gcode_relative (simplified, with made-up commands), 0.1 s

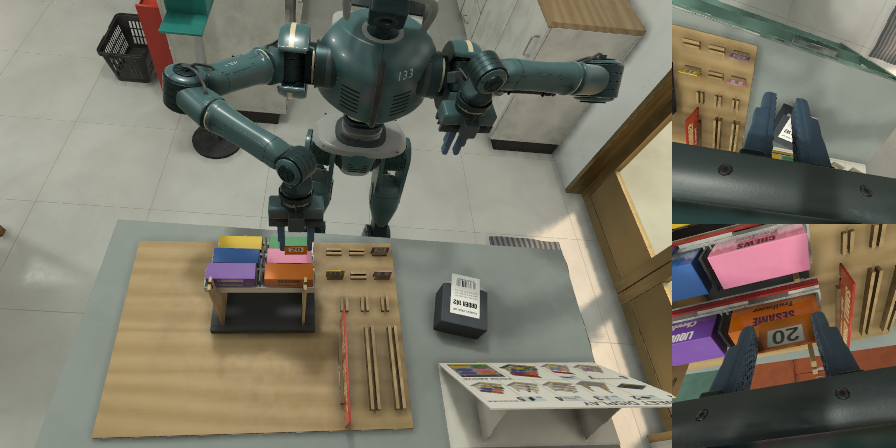R 512 -167 265, 26 3 -97, -8 100 1, 49. L 300 168 385, -1 -1 -100, -8 100 -1, 16. Base. Camera 984 -133 1086, -54 5 -84, -3 100 9

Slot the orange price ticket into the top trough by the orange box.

T1 G91 G1 X0.8 Y-1.9 Z-13.0 A0.0 B0.0 C0.0 S38.8
